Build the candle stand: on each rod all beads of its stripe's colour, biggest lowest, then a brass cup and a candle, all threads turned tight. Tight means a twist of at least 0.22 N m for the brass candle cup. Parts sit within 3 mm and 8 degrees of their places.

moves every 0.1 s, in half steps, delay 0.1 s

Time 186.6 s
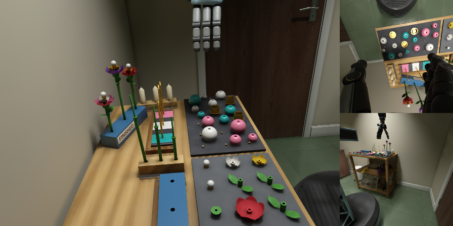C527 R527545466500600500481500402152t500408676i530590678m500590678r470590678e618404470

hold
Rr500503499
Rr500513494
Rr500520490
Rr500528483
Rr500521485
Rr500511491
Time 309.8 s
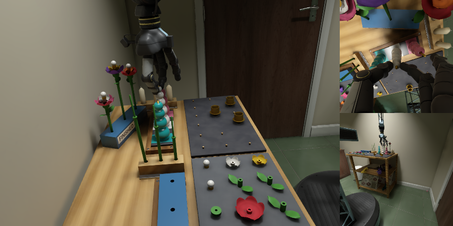C527 R483572435500600500537500593014t500480675i530595676m500518677r470595676e573445481

Rm500501500
Rt500499500
Rt500499500m500500499
Rt500499500m500501500
R500496500t500495500i500502499m500505500r500502499
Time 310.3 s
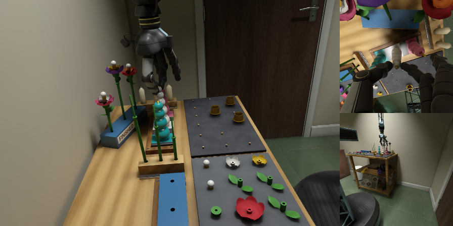C527 R483572435500600500537500593018t500478675i530595676m500521677r470595676e573445480

R500492500t500490500i500515492m500510500r500514493
R502480501t500487500i500520489m500512500r500520489
R506470501500502500500t500487501i500519488m500512501
R515456501500504500500t500487501i500514490m500512501r500515489
R527444500500508500500t500487500i500510492m500512500r500511491
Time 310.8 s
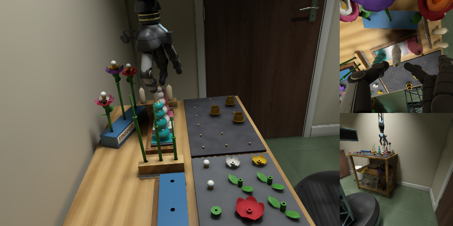C527 R484567435500600500538500593045t500465676i530616665m500534678r470614666e576441481

R540436495500514500500t500487500m500512500
R555438489500518500500t500487500i500503497m500512500r500505496
R563444476501524498500t500487500i500502498m500511500
R569454460501528498500t500488500m500511500e546450487
R571466442499530497500t500488500i500504497m500511500e540456482
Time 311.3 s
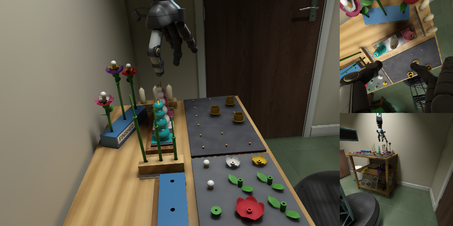C527 R497552432500600500553500585081t500447676i530622659m500552678r470625657e589426479

R572476431499530497500t500488500m500512500e537458467
R572482422501532498500t500487500i500502498m500512500e530464466
R573484416501534498500t500487500m500512500e527472473
R573484420498534499500t500487500m500511500
R573482420498534499500t500490500e527472469
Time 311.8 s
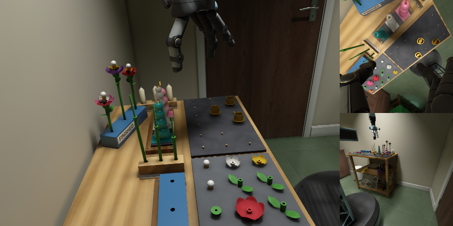C527 R516546413500600500575500566117t500429676i530625657m500570679r470625657e598416470

R573482416499532497500e523476471
R572484417499532497500t500497500e520478468
R571484419499534497500t500500499e518484473
R574484418500534500500e520484470
R573484420500532500500e517486470
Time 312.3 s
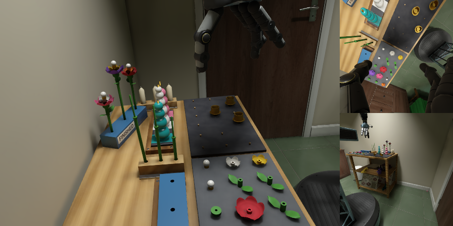C527 R536541392500600500592500539128t500422676i530625657m500575679r470625657e604410462

R574484418499532497500e514488471
R573484420499534497500e508492475
R571484419498534499500e506494474
R572482417498534499500e510490467
R574484418499534497500e505496467
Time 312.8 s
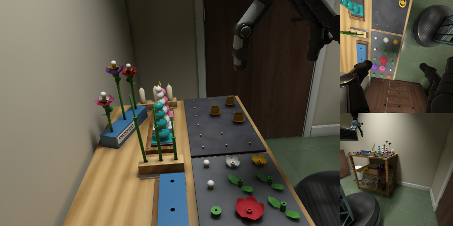C527 R555537370500600500600500509128t500423675i530625657m500575679r470625657e608407453

R574484418501532498500e502498465
R570484421500532500500e495502471
R567484424498530499500e498500468
R559486435498528499500e507498463
R547490450499522497500e507496468
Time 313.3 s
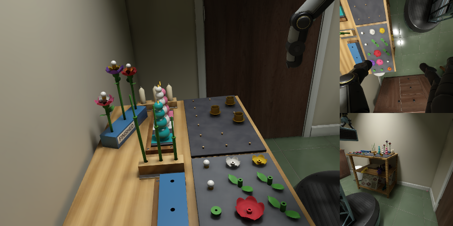C527 R574533350500600500598500480128t500423675i530625657m500575679r470625657e609407443

R532492467498514499500e498502481
R516496481498506499500e494504495
R505498494500502500500e494504499
hold
hold
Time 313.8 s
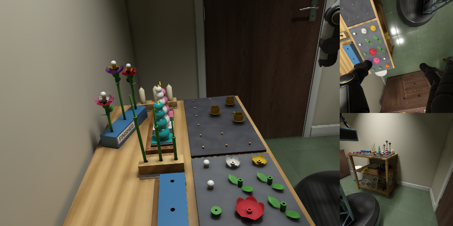C527 R580532343500600500596500470128t500423675i530625657m500575679r470625657e609407441

hold
hold
hold
B500500496
B500500488
B500500478
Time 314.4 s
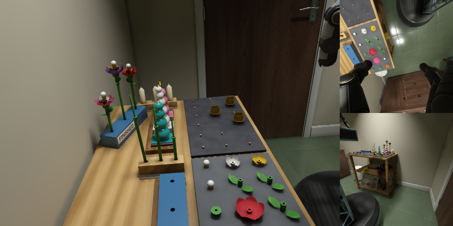C527 R579532344500600500595500470128t500423675i530625657m500575679r470625657e609407442

B500500470
R499500502 B500500462
R499500502 B500500454
B500500447
B500500441
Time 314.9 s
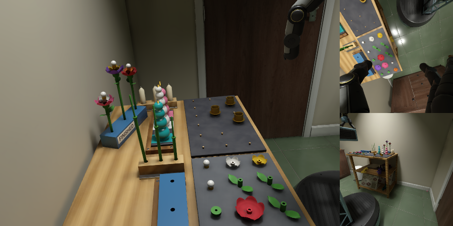C527 R567532359500600500591500458128t500423675i530625657m500575679r470625657e609407453

B500500435
R499500502 B500500430
B500500426
R501498503 B500500423
B500500421
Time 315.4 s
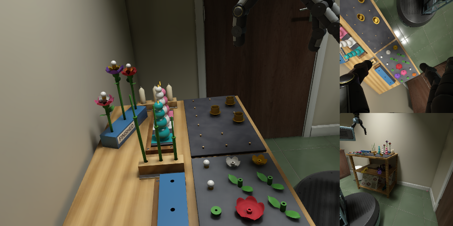C527 R549532392500600500577500436128t500423675i530625657m500575679r470625657e614407473

B500500420
R500500500 B500500420
R500500500500502500500 B500500421
B500500423
B500500426
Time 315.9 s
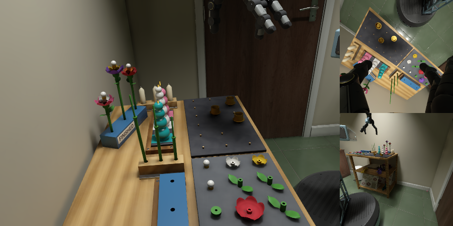C527 R540532433500600500555500416128t500423675i530625657m500575679r470625657e625407492

B500500430
B500500435
B500500441
R501500498 B500500447
B500500454
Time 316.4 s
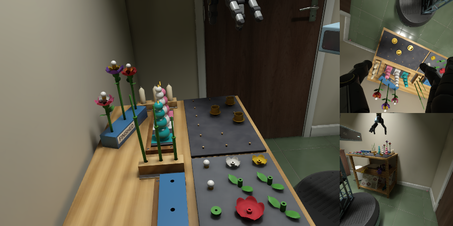C527 R542532468500600500533500406128t500423675i530625657m500575679r470625657e638407504

B500500462
R500500500500498500500 B500500470
R499500497 B500500479
B500500488
B501500496
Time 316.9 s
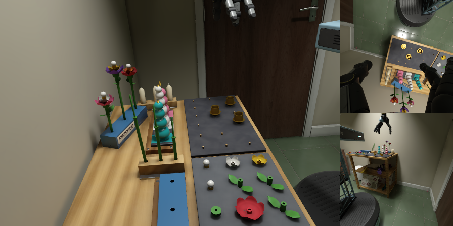C527 R545532484500600500523500403128t500423675i530625657m500575679r470625657e644407509

B506500500
B513500501
R499500502 B521500500
B529500500
B536500500
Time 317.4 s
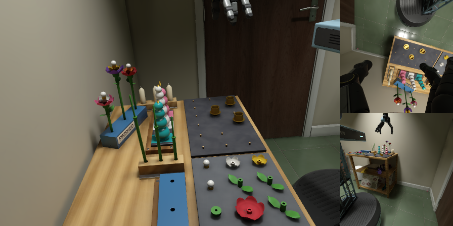C527 R543532490500600500523500403128t500423675i530625657m500575679r470625657e641407517

B543500500
B549500500
B556500500
B561500500
B565500500
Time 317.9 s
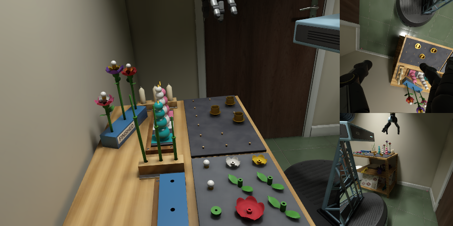C527 R535532514500600500523500403128t500423675i530625657m500575679r470625657e633407542

B568500500
B571500500
B573500500
B574500500
B574500499
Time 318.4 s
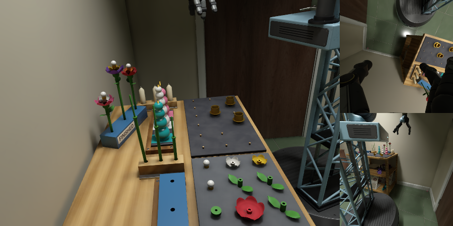C527 R523532549500600500523500403128t500423675i530625657m500575679r470625657e620407577

B574500499
B572500500
B570500500
B566500500
B562500500
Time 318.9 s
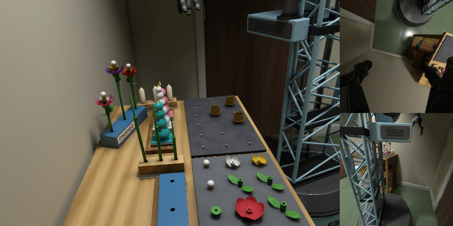C527 R511532585500600500523500403128t500423675i530625657m500575679r470625657e608407613

B557500500
B552500500
B546500500
B539500500
B532500499
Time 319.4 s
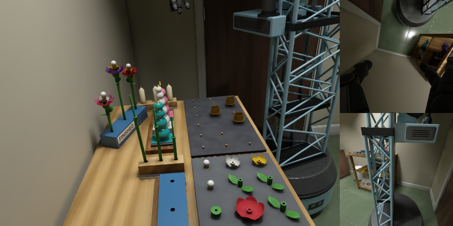C527 R501532612500600500523500403128t500423675i530625657m500575679r470625657e600407637

B524500499
B517500500
B509500500
hold
hold
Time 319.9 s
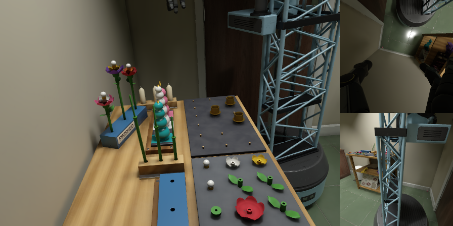C527 R498532621500600500522500403128t500423675i530625657m500575679r470625657e597407645

hold
hold
hold
hold
hold
R500504500
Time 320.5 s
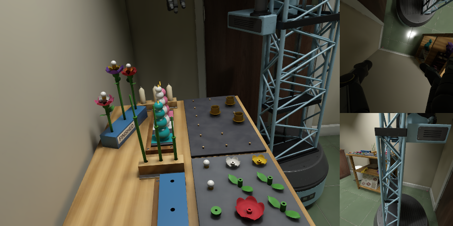C527 R498532621500600500522500403128t500423675i530625657m500575679r470625657e597407645

R500510500e500510500
R500516500e501518498
R502522501e503526499
R502528501e502530501
R500536500e500538500
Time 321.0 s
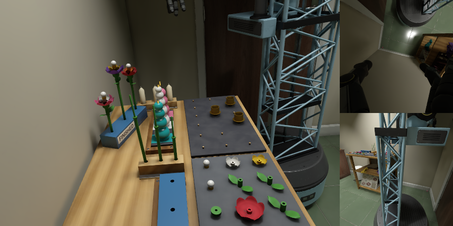C527 R499537621500600500522500403128t500423675i530625657m500575679r470625657e597412645

R500542500e498542499
R500548500e497544501
R500554500e494546504
R500550500e496546503
R500546500e500544500
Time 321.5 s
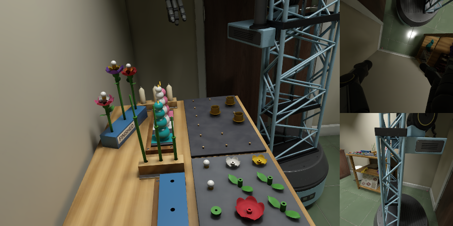C527 R498550621500600500522500403128t500423675i530625657m500575679r470625657e596424645

R503540499e503542499
R501540498e501542498
R500542500e500542500
R500544500e499542502
R502540501e500542500
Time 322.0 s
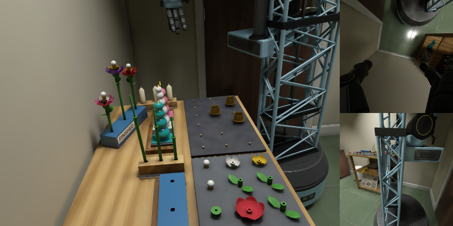C527 R498561621500600500522500403128t500423675i530625657m500575679r470625657e596435645

R500542500e500542500
R500540500e501542498
R500544500e500544500
R500542500e502544501
R500544500e500544500
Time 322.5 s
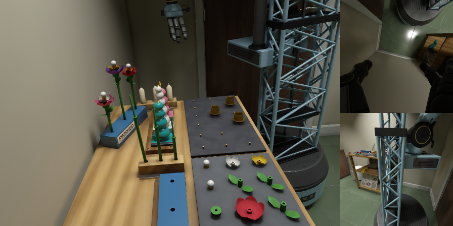C527 R498572621500600500523500403128t500423675i530625657m500575679r470625657e596446645

R500542500e500542500
R503542499e500542500
R502540501e502542501
R500540500e501542498
R500544500e500542500
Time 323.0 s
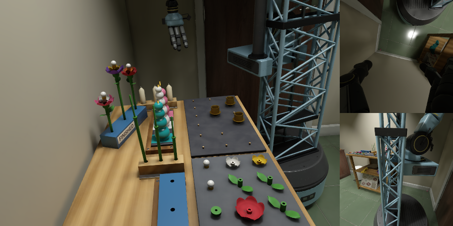C527 R498583621500600500522500403128t500423675i530625657m500575679r470625657e597457645

R500544500e500542500
R500542500e500542500
R500538500e501542498
R500542500e500542500
R502542501e500542500
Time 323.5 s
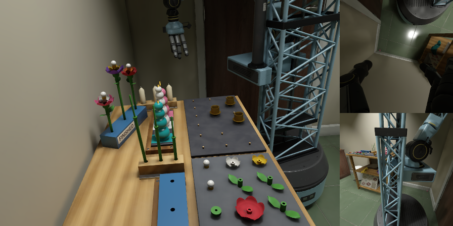C527 R498595621500600500522500403128t500423675i530625657m500575679r470625657e596469645

R500540500e502542501
R501540498e500542500
R500540500e500542500
R500542500e500542500
R500542500e500542500
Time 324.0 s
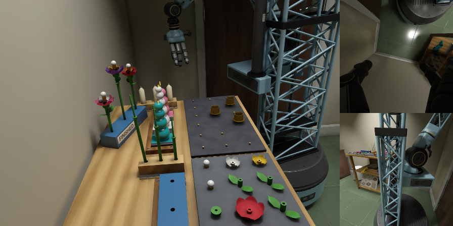C527 R498605621500600500522500403128t500423675i530625657m500575679r470625657e597480645

R500542500e500542500
R502542501e500542500
R502542501e500542500
R500542500e500542500
R500540500e500542500
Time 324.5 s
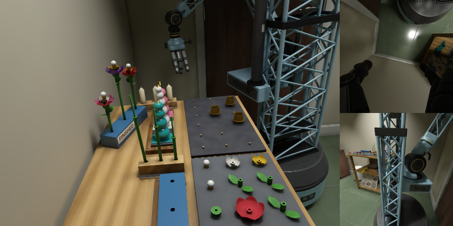C527 R499617621500600500522500403128t500423675i530625657m500575679r470625657e596491645

R500540500e500542500
R500540500e501542498
R500542500e501542498
R500538500e503542499
R500532500e505540498
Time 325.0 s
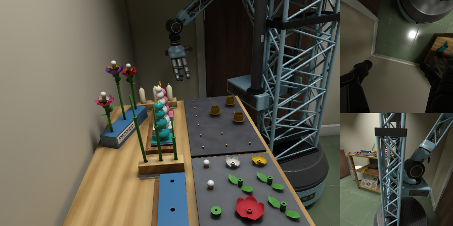C527 R498627621500600500523500403128t500423675i530625657m500575679r470625657e597502645

R500524500e505532498
R502518501e503520499
R502512501e500510500
R500506500
hold
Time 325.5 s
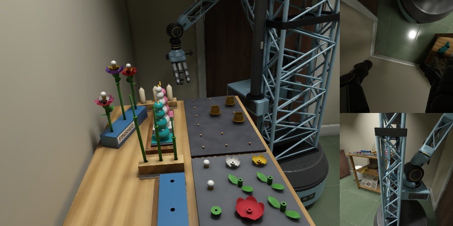C527 R498632621500600500523500403128t500423675i530625657m500575679r470625657e597507645

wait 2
R500504500
R500514500e500514500
R500530500e501530498
R502544501e500542500
R500552500e496546503
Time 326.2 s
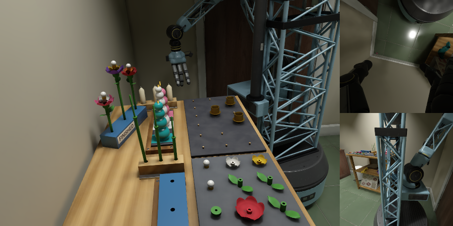C527 R498636621500600500523500403128t500423675i530625657m500575679r470625657e597512645

R500552500e496546503
R500548500e497546501
R503542499e500544500
R500542500e502542501
R500542500e500542500
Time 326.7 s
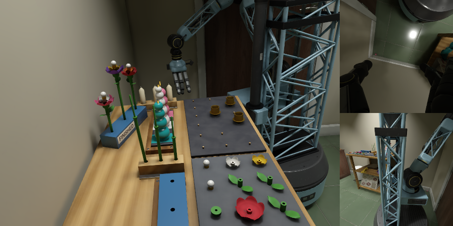C527 R499649621500600500522500403128t500423675i530625657m500575679r470625657e597524645

R500542500e500542500
R501542498e500542500
R500540500e500542500
R500534500e504540497
R500522500e507532495
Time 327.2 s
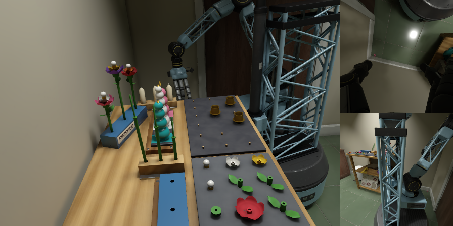C527 R498660621500600500522500403128t500423675i530625657m500575679r470625657e597535645

hold
hold
hold
hold
hold
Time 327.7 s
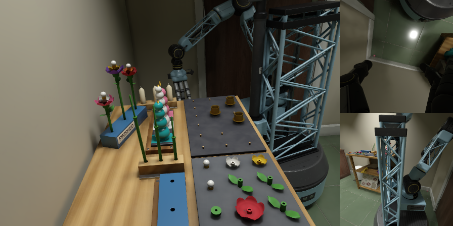C527 R498662621500600500523500403128t500423675i530625657m500575679r470625657e597537645

R498508504
R495516506
R487530509499500502500
R481542511
R476556517500500504500
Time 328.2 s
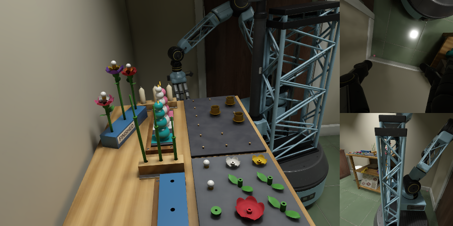C527 R496667622500600499523499403128t500423675i530625657m500575679r470625657e593540648

R471568523500500504500
R464580527500500504500
R461590530499500506500
R461594530499500506500
R461594530499500506500
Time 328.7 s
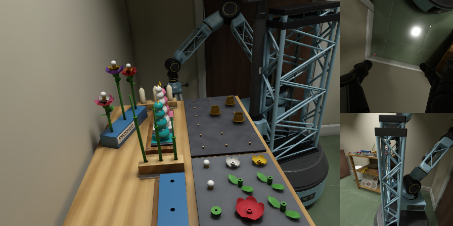C527 R486689629496600498522499403128t500423675i530625657m500575679r470625657e580552657

R458594531499500506500
R460594531498500508500
R458596531500500509500
R458594531501500507500
R458594531501500507500
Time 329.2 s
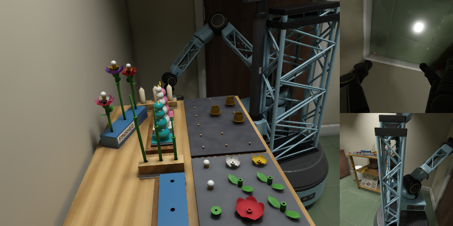C527 R475714637491600497522499403128t500423675i530625657m500575679r470625657e565569665

R460594531499500506500
R461594530499500506500
R458594531501500507500
R457592532500500509500
R458594531
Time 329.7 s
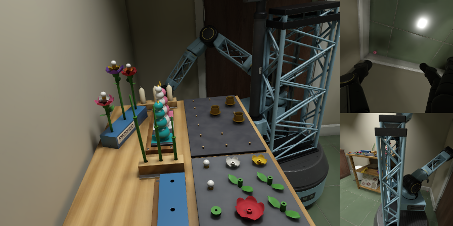C527 R464739645487599496523499403128t500423675i530625657m500575679r470625657e553589671

R459594533499500506500
R458594531500500509500
R457592532500500509500
R458592531501500507500
R462584528501500507500
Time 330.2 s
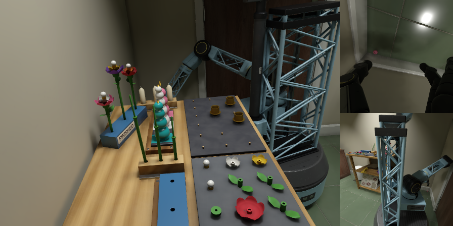C527 R453764653482598495523499403128t500423675i530625657m500575679r470625657e544612675

R467574526
R473562522500500504500
R480552517498502504500
R499500502500500500500
hold
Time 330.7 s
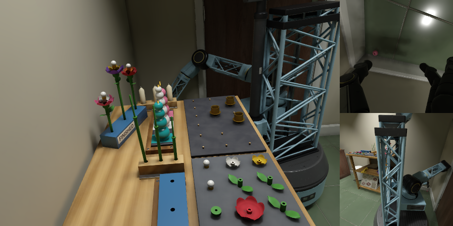C527 R448774655481598496523500403128t500423675i530625657m500575679r470625657e541623675

R499500502
hold
hold
R500502500
hold
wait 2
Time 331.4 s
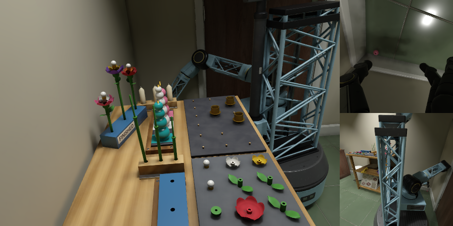C527 R448773656481598496523500403128t500423675i530625657m500575679r470625657e541623675

hold
B496500501
B486500501
B474500500
B469500500
B477500500
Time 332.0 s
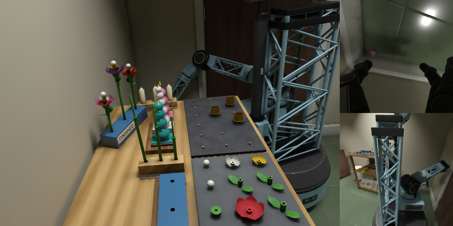C527 R450774649481598495523500403128t500423675i530625657m500575679r470625657e544623667

hold
hold
hold
R500498500
hold
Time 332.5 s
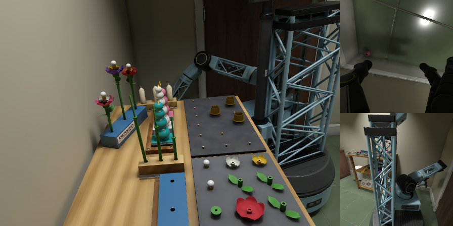C527 R452774645481598496523500403128t500423675i530625657m500575679r470625657e544623664

hold
R499502502
R496506504
R493512510
R491516513
R488522521
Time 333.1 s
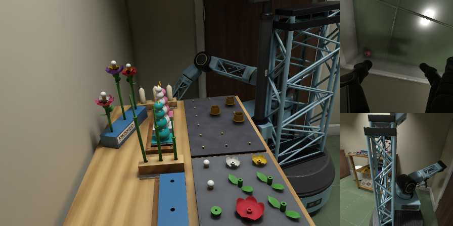C527 R451775647481598496523500403128t500423675i530625657m500575679r470625657e544626665

R482526522499500502500
R480528526
R480530526
R481532529
R480534528499500502500
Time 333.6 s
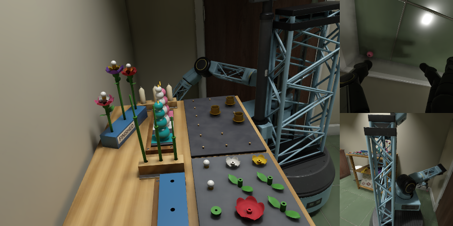C527 R446783653481598495523500403128t500423675i530625657m500575679r470625657e544638667

R480532528
R480532528
R479530530501502503500
R480532528498502504500
R480530526
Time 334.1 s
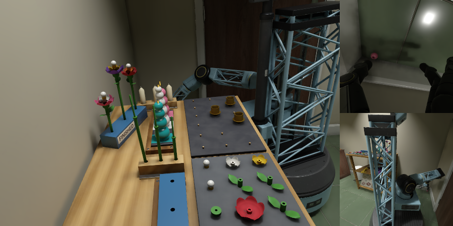C527 R440791660480598494523499403128t500423675i530625657m500575679r470625657e544652667

R483528525
R483522521
R489518517
R492512512
R495508506
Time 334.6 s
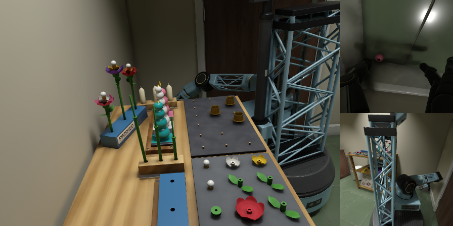C527 R437798666479598493523498403128t500423675i530625657m500575679r470625657e544662665

hold
hold
hold
R500500500
hold
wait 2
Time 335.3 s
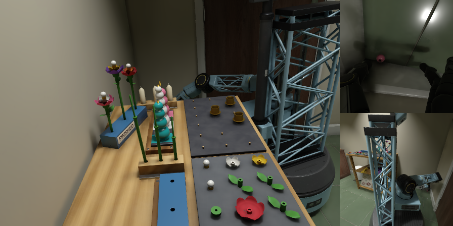C527 R436799667479598494522498403128t500423675i530625657m500575679r470625657e544662665

R499502502
R496506503
R496512504
R495516506
R495518506
R496518503
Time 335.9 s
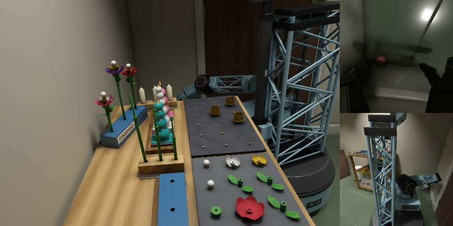C527 R435801668479598493523498403128t500423675i530625657m500575679r470625657e543667663

R497520501e506528496
R499520502e507532499
R499514502499500502500
R501508498
R500502500
